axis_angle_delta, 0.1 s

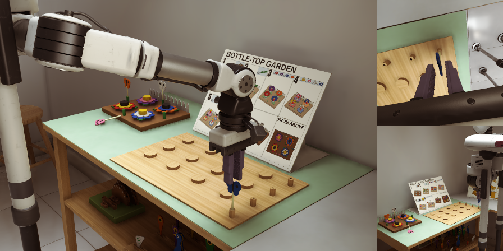R 433 -502 112, -1 -2 -100, -98 17 1, 20. Base. Camera -360 -993 601, 73 57 -37, 61 -79 0

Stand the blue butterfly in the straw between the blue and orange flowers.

position: 0.0 0.0 -1.7; rotation: -0.36 -0.93 -0.11 0.1
base: 0.0 0.0 0.0
